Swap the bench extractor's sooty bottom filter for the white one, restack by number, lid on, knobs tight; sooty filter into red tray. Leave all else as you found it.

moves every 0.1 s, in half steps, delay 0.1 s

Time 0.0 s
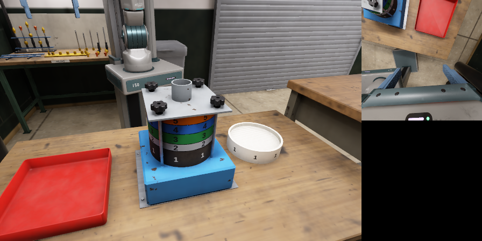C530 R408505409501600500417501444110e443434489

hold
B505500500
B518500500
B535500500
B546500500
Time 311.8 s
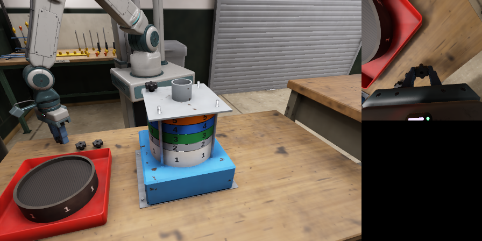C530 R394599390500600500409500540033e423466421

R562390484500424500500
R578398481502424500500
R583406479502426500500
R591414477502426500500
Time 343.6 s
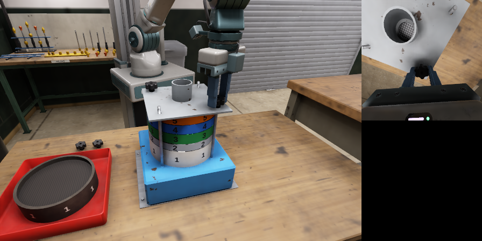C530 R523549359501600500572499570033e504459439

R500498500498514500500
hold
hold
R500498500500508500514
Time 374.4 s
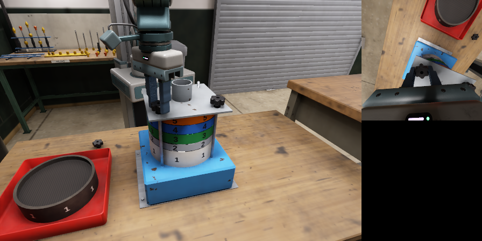C530 R488548350501600500440501580033e477454429

R498498500499618502500e526504504
R498498500500618502500
R496498501500618502500
R496496501500618502500
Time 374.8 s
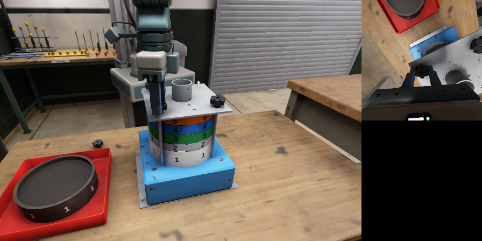C530 R488548350501600500523500597033e482455430

R496496501500618502500
R498496500500610502500
R498496500500568502500
R498496500500524502512
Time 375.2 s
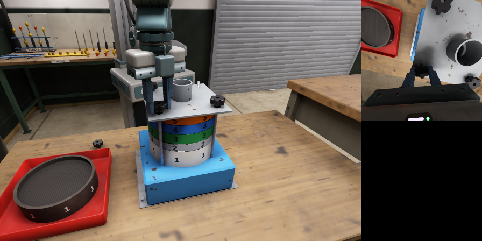C530 R488549350501600500583499556033e489457431

R498496500500504502500
R499500502500492502500
R500502502500454502500
R500500500502412500500
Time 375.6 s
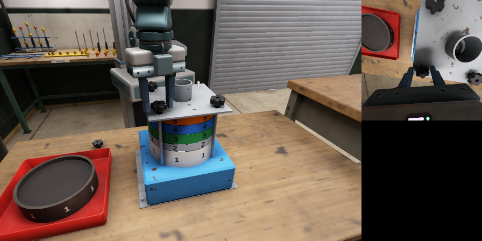C530 R488548350500600500585500552045e490457432

R500500500502390500500
R500502500502386500500
R500502500500388500500
R500498500500388500500
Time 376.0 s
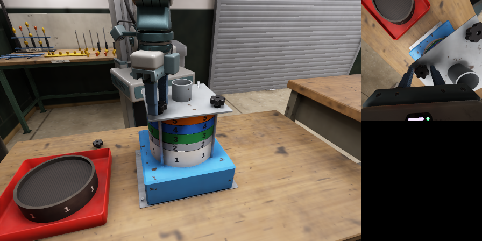C530 R488548350500600500532500595045e485456431

R500498500502386500500
R500500500502386500500
R500502500500388500500
R500500500500388500500
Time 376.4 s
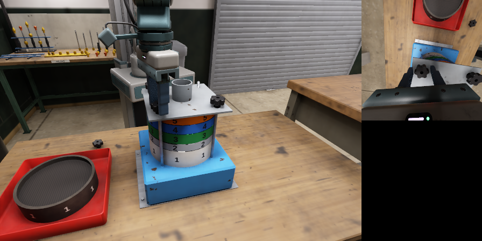C530 R488548350500600500442500582045e478454430

R500500500500388500500
R500500500502388500500
R500500502502386500500
R500500500500386500500
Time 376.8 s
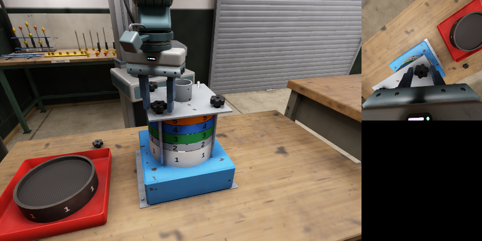C530 R488548350500600500401500512045e472454428

R500500500500388500500
R500500500500388500500
R500500500500388500500
R500500500500388502500
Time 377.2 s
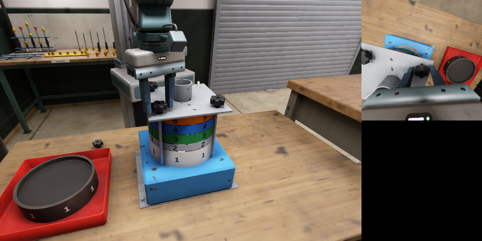C530 R488548350500600500425500434045e467454427

R500500500500388502500
R500500500502394500500
R498500500502434500500
R500500500500476500500
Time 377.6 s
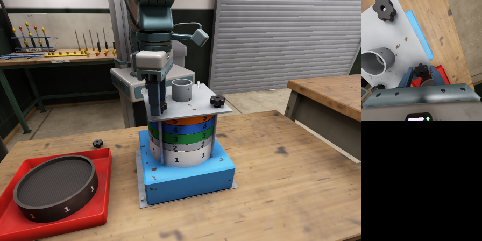C530 R488548350500600500492500400045e461454426

hold
hold
R500500500500500500460
R500500500500500500460
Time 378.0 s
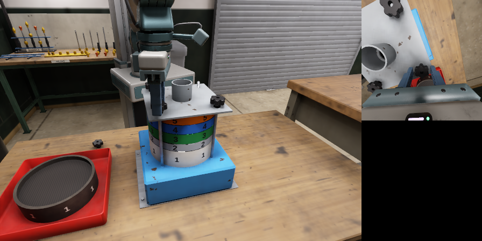C530 R488548350500600500497500400042e460454426

R500500500500500500467
hold
R500500500500508500500
R500500500500546500500
R500500500500586500500
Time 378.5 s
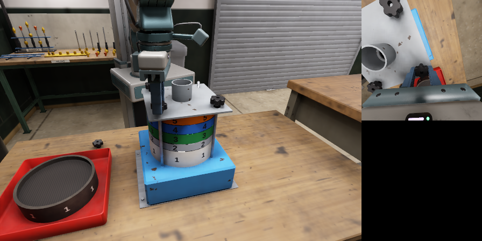C530 R488548350500600500496500400033e461454426

R500500500498606500500
R500500500498610500500
R500500500498612500500
R500500500498612500500
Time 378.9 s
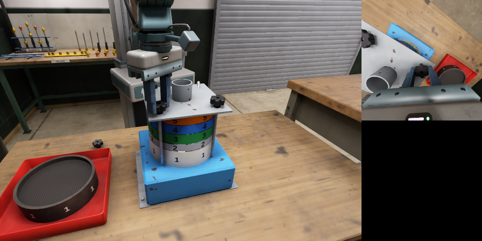C530 R488548350500600501431501428033e466454427

R498500500498610500500
R498500499498610500500
R498500499498610500500e520498505
R498500499499610502500
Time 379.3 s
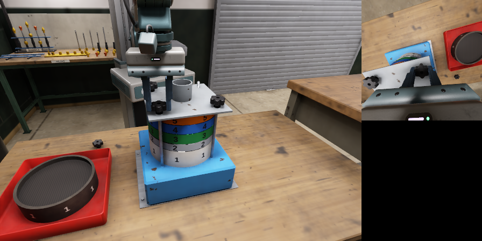C530 R488548350501600501400501502033e471454428

R498500499499612502500
R498500499499612502500
R498500500499610502500
R498498500499610502500
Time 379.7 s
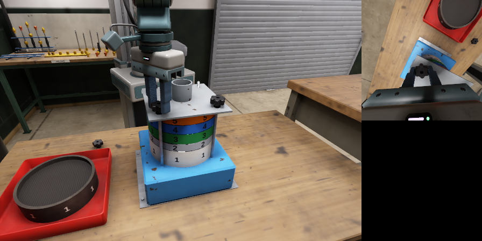C530 R488548350501600501426500567033e477454429

R498498500499610502500
R496498501499610502500
R496498501499612502500
R496498501499612502500
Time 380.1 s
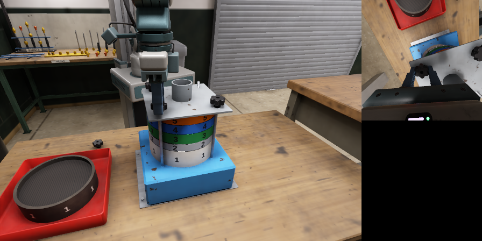C530 R488548350502600500508500600033e483455430

R496498501500610502500
R496498501500608502500
R496498501500598502500
R496498501500582502500
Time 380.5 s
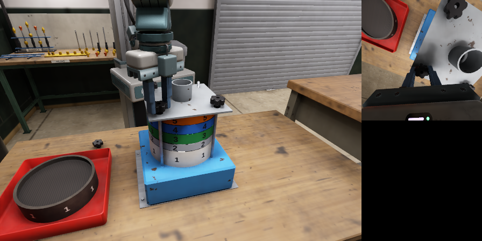C530 R488549350501600500578499563033e489457431

R497498503500558502500
R499498502500536502500
R499498502500520502500
hold
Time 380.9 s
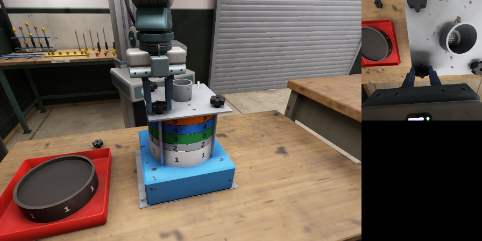C530 R488549350501600500596499527033e493458432

hold
R498498500500506502514
hold
hold
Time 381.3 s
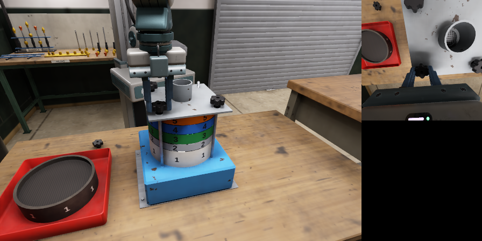C530 R488549350501600500597499524042e493458432

hold
R500496502
R500472502
R497452503500498500500
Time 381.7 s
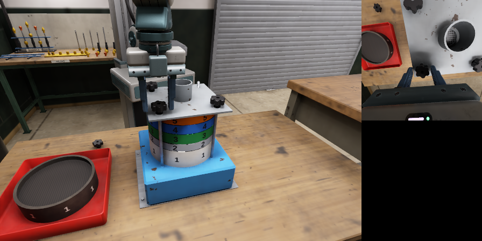C530 R488548350500600500597500523047e493458432

R481456513500482500500
R460474529500464500500
R436498547502444500500
R418520560502430500500
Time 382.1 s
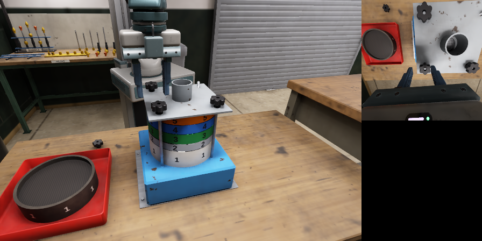C530 R484540353500600500594500535047e489453436

R409536566500424500500
R409544566500422500500
R411548566502422500500
R415554563502422501500
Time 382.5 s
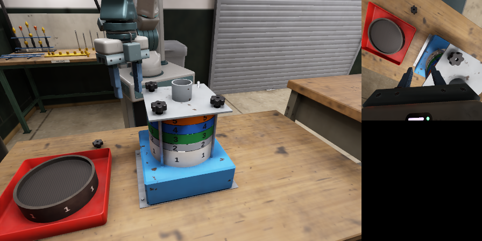C530 R465547366500600499562500579047e477445442

R416558560500420502500
R419562562500420500500
R420568559502422500500
R423572556502422500500
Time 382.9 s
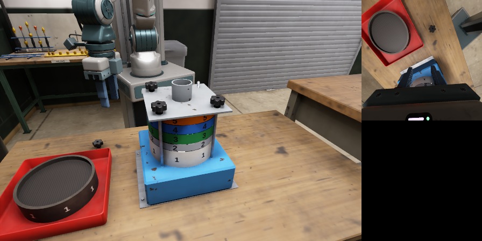C530 R447559379500600500508500600047e466443443

R429578553502420500500
R432584550500420500500
R437592547500422500500
R446596540500422500500
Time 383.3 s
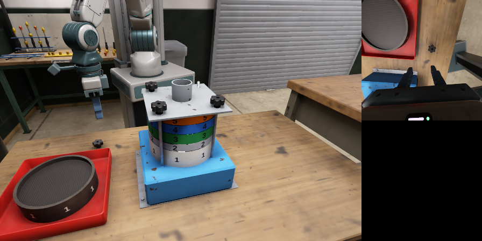C530 R432576391500600500452500588047e454446437

R458598531500424500500
R470594522500432500500
R484574512500448500500
R493548506500466500500
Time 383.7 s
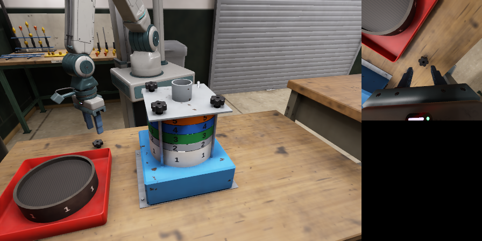C530 R422597398501600500413500550047e437456426

R499522502500484500500
R500506500
hold
hold
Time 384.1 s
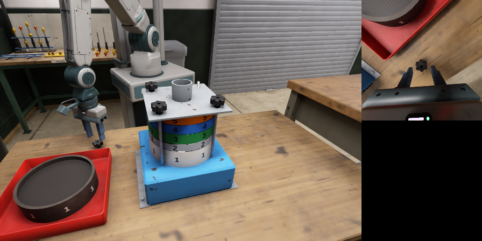C530 R421603398501600500407501536047e432461422

hold
R500530500500498500500
R500556502500496500500
R500548500
R500522498
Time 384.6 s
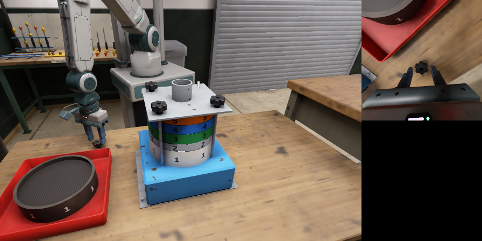C530 R421609399501600500406500534047e430466419

hold
hold
R500500500500500500460
R500500502500500500460
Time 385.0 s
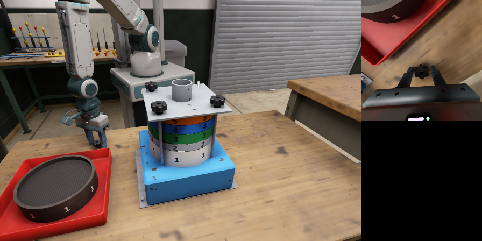C530 R421612398501600500406501534047e429468417

R500500502500500500465
hold
hold
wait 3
R500478500
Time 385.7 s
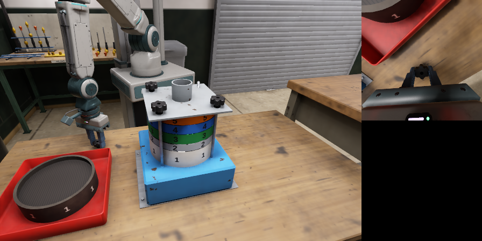C530 R421612398501600500406501534033e429468417

R502452500500494500500
R503416497500462500500
R507392496500428500500
R514380497500414500500
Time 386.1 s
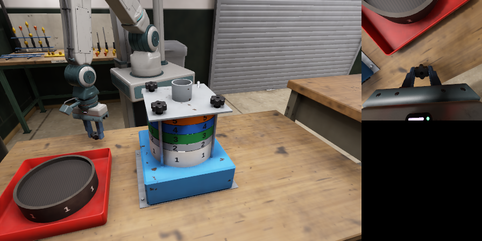C530 R422602398501600500403501523033e432460423

R519378495500410500500
R529382491500410500500
R540386486500410500500
R551390483502410500500
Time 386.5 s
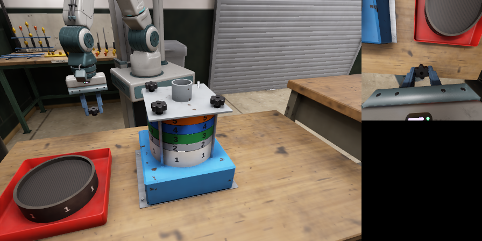C530 R427573397500600499413500451033e436444444

R563396480502410500500
R576406481500410500500
R586414481500410498500
R597426482502408500500
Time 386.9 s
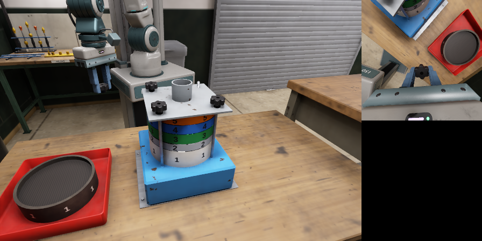C530 R441552393500600500463500407033e444437459

R603436482500408500500
R610448485500410498500
R615458490501410498500e512500499
R618472495500410500500e507504488
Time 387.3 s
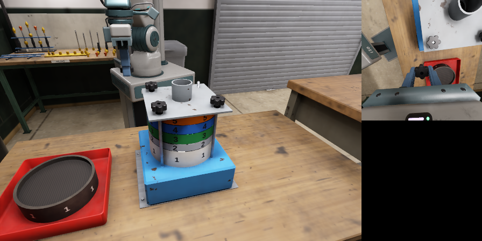C530 R464539390500600500529500404033e450435464

R621480498500410500500
R625490504500410498500
R622500509500410498500
R619512515500410498500
